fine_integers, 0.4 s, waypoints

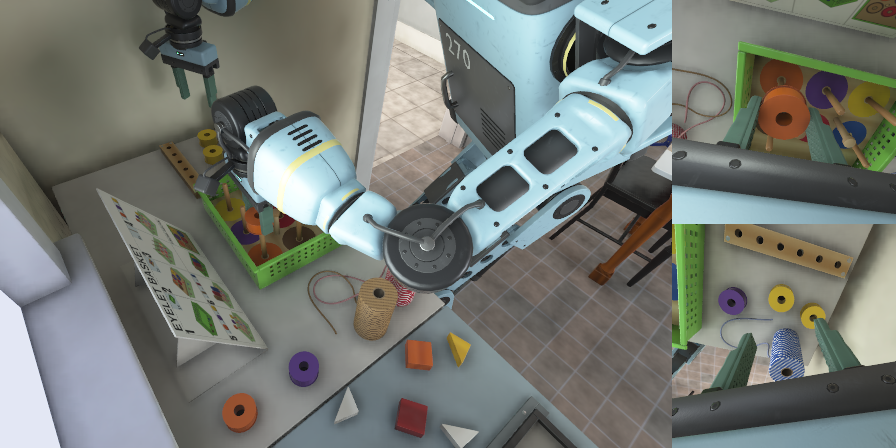R 604 -267 862, 1 0 -100, 78 -62 0, 64. L 519 91 816, 0 1 -100, 36 -93 -1, 48. Base. Camera 534 567 1327, -22 -63 -75, -96 26 6
60443,-26693,86158,-28296,-13646,-157,6420,51894,9076,81631,-30815,-5673,-78,4796,0,0,0

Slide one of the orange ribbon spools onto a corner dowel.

60321,-26536,79949,-28290,-13651,-145,6420,51751,9526,78480,-30819,-5680,-88,4333,2,14,3
